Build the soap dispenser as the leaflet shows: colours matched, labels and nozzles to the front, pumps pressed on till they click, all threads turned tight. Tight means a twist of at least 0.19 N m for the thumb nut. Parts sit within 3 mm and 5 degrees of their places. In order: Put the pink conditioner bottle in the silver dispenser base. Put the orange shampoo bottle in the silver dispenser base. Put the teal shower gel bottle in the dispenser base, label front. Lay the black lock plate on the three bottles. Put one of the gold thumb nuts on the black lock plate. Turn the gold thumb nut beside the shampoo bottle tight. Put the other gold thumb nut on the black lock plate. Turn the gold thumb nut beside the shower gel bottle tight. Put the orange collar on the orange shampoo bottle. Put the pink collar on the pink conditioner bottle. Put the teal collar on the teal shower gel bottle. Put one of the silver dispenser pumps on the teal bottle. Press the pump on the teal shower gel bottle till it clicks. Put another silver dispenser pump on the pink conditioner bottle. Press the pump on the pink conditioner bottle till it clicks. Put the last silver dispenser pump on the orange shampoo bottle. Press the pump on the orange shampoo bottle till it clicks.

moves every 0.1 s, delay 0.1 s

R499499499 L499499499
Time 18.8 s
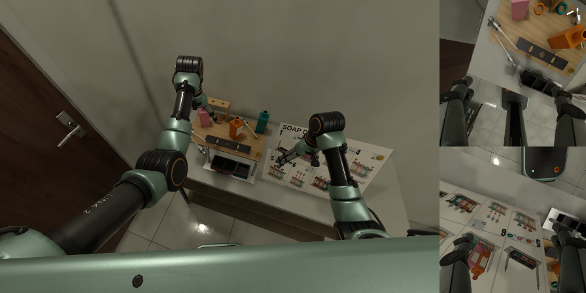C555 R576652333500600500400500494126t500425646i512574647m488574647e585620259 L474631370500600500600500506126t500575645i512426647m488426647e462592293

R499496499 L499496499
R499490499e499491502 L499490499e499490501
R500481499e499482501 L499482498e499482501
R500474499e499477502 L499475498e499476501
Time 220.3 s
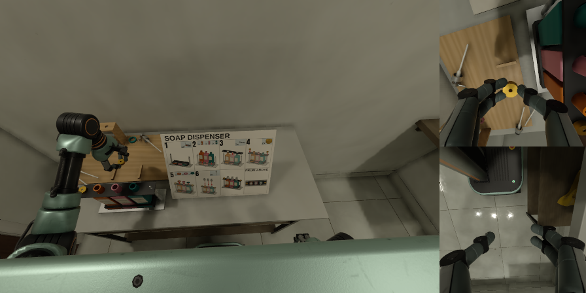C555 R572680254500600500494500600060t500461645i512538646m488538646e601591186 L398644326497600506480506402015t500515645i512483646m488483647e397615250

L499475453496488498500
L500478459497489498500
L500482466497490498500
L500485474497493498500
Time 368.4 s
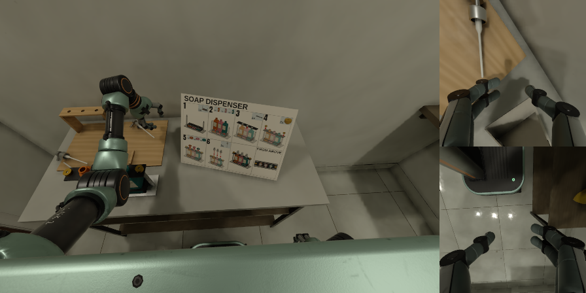C555 R572680254500600500494500600060t500461645i512538646m488538646e604591185 L426640379519594528560466572041t500529645i512472646m488471646e426605286

B512560501
B511555501
B510546501
B508535500
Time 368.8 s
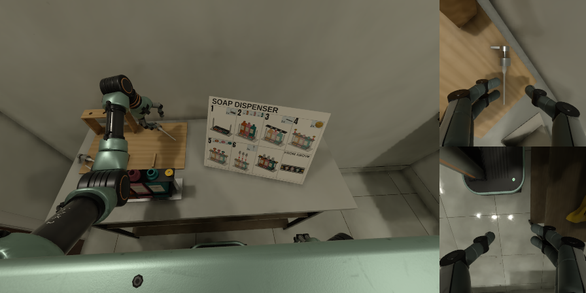C555 R572680253501600500494500600060t500461645i512538646m488538646e604591186 L426640379520594528560466572041t500529645i512472646m488471646e427605286

B505523500
hold
hold
hold
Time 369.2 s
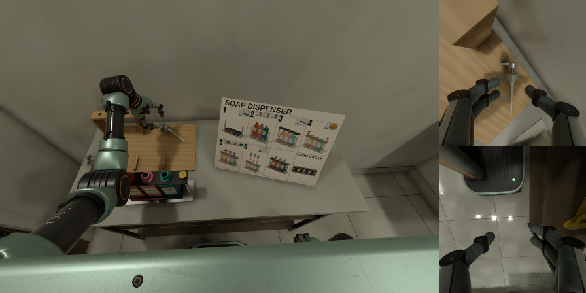C555 R573680253501600500494500600060t500461645i512538646m488538646e603591186 L427640379520594528560465572041t500529645i512472646m488471646e425605286

hold
hold
hold
hold
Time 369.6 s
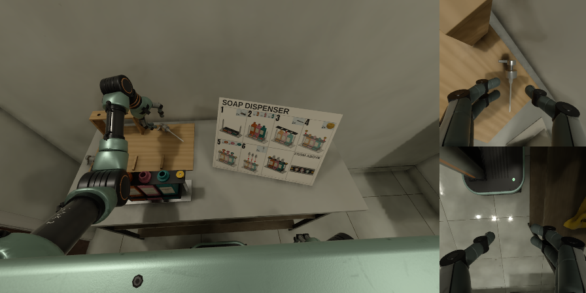C555 R572680253500600500494500600060t500461645i512538646m488538646e601591186 L426640379519594528560466572041t500529645i512472646m488471646e423605286

hold
hold
hold
L500501500
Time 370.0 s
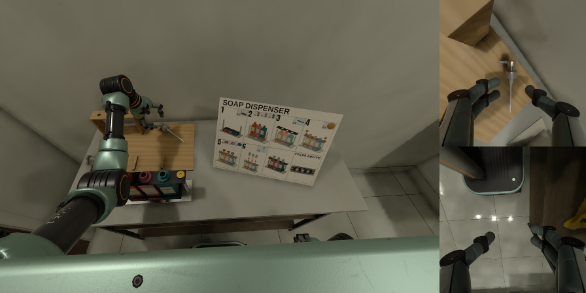C555 R572680253500600500494500600060t500461645i512538646m488538646e601591186 L426640379519594528560466572041t500529645i512472646m488471646e423605286

L501511502
L503519503
L502516502
L501506500500500500500
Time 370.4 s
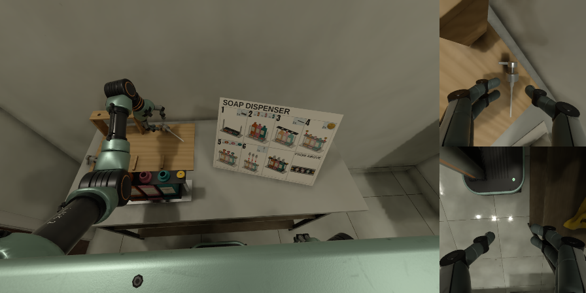C555 R572680253500600500494500600060t500461645i512538646m488538646e601591186 L427645380520594528560466572041t500529645i512472646m488471646e424605286

hold
hold
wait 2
L500501501
L501505502500500499500
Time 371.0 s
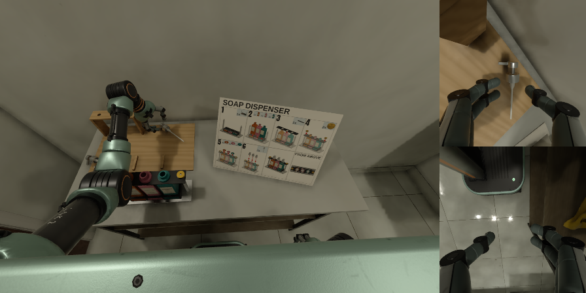C555 R572680253500600500494500600060t500461645i512538646m488538646e601591186 L427646380520594528560466572041t500529645i512472646m488471646e424605286

L501510504
L502514506500500499500
L503516506
L503516505
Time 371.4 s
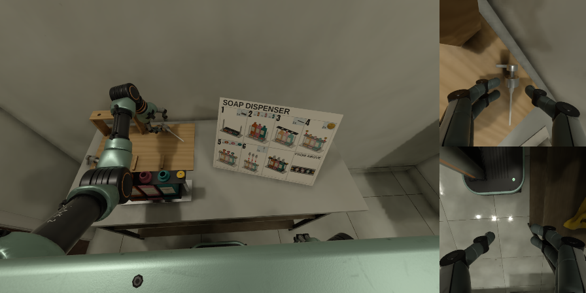C555 R572680253500600500494500600060t500461645i512538646m488538646e601591186 L428650383521594528560465572041t500529645i512472646m488471646e425604288

L503515504500500500500
L503513503
L502509501
L501505500
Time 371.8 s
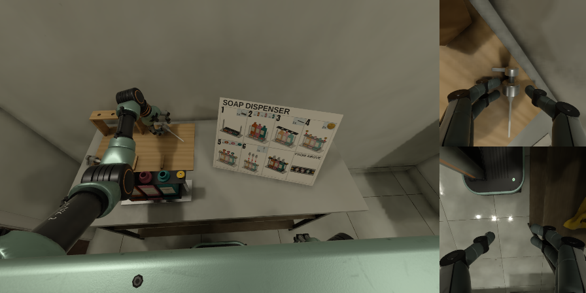C555 R572680253500600500494500600060t500461645i512538646m488538646e601591186 L429657385521594527560466572041t500529645i512472646m488471646e426602289

L500502500
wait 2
Lt500497500i500504500m500503500
Lt500496500m500504500
Li500504500
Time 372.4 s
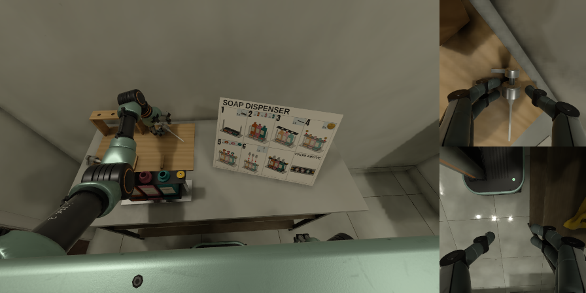C555 R572680253500600500494500600060t500461645i512538646m488538646e601591186 L429658385521594528560465572040t500529645i512472646m488472646e426602290

Lt500496500i500504500m500504500
Lt500496500i500504500m500504500
Lt500496500i500504500
Lt500496500i500504500m500504500
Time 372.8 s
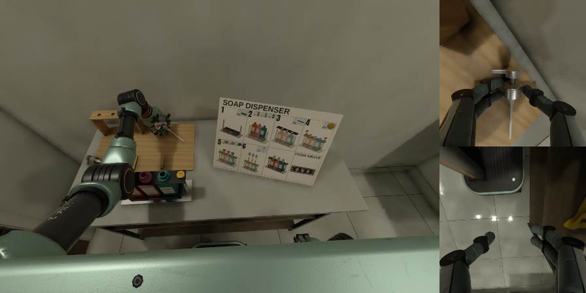C555 R572680253500600500494500600060t500461645i512538646m488538646e601591186 L429658385521594527560465572030t500524645i512477646m488476646e426602290

Lt500501500i500504500m500499500
Lt500501500i500499500
Lt500494498i500503499m500504499
Lt500487496i500507498m500509498
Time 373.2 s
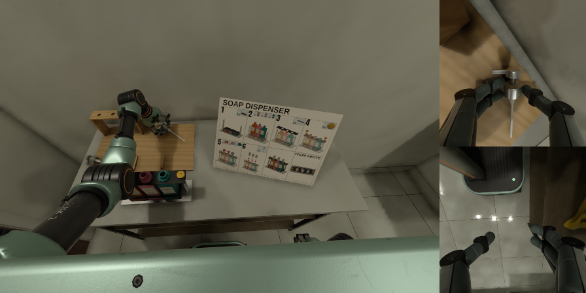C555 R572680253500600500494500600060t500461645i512538646m488538646e601591186 L429658385521594527560465572029t500524645i512480647m488477646e426602290

Lt500490497i500506498m500507498
Lt500491497i500507498m500508498
Lm500509497
Lt500491497i500506498m500510497
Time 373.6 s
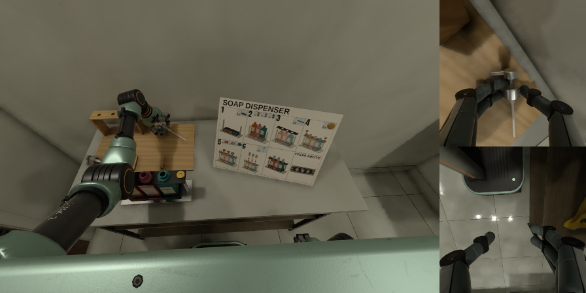C555 R572680253500600500494500600060t500461645i512538646m488538646e601591186 L429658385521594528560465572023t500520644i512482646m488478646e426602290

Lt500490497m500511497
Li500504499
L500498499t500490497m500512497
R500495499e500496500 L500495499t500489497e500495501
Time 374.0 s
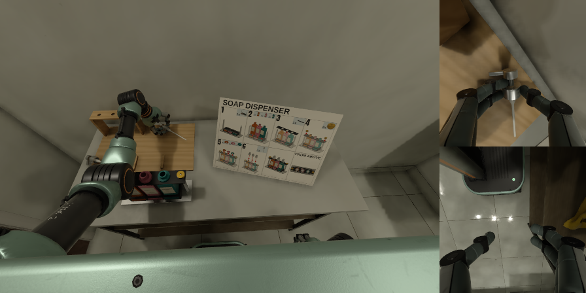C555 R572680253500600500494500600060t500461645i512538646m488538646e601591186 L429658385521594528560465572021t500519644i512485645m488478646e426602290

R500488499e500489500 L500488499i500504499m500513496e500488501
R500480499e500481500 L500480500t500489496i500505499m500514496e500480501
R500474499e503476501 L500473499t500488496m500515496e500477501
R500471499e506474503 L500470499m500516495e500476501
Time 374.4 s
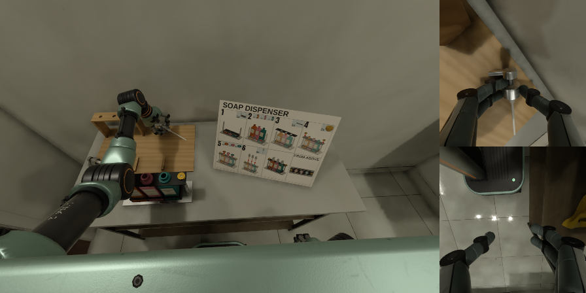C555 R572680253500600500494500600060t500461645i512538646m488538646e601590186 L429658385521594527560466572020t500519645i512485645m488478647e426602290

R500474499e503476502 L500473499t500487495i500505498e500477501
R500476499e501478501 L499476499e500477501
R500477499e500478500 L499477499e500477501
R500478499e499479500 L499478499m500517495e500478501
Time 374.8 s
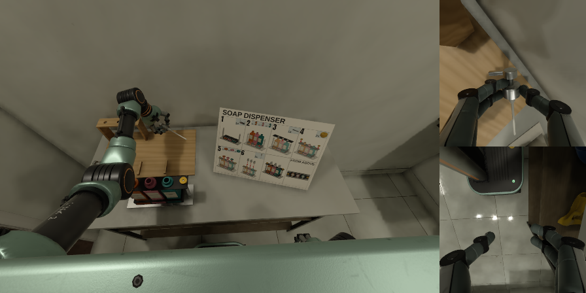C555 R572678253500600500494500600060t500461645i512538646m488538646e603589187 L429656385521594527560466572020t500518645i512485645m488478647e426602290

R500477499e499479500 L500477499m500517494e500477501
R500479499e497480500 L500478499t500486495i500505499e500478501
R500483499e493483498 L500482499e500477501
R500491499e492491498 L500490499e500485501
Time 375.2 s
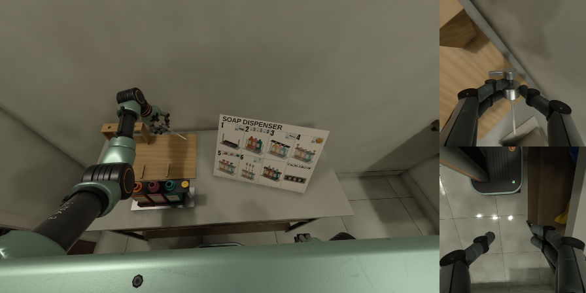C555 R572678253500600500494500600060t500461645i512538646m488538646e603589187 L429656385521594528560465572020t500518645i512485645m488478647e426602290

hold
hold
L500499499
hold
